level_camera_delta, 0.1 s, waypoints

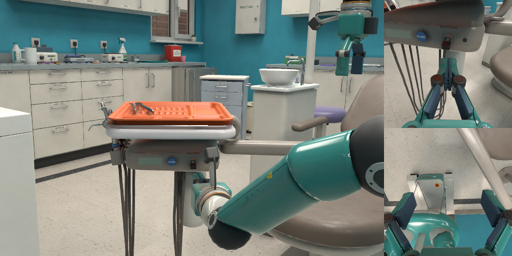R 364 43 878, 0 100 0, 63 0 77, 96. L 18 276 803, -21 0 98, 98 0 21, 0. Camera 983, 0 19 98, 100 -1 0

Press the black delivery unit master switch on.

R500500500 L494503522499500500501
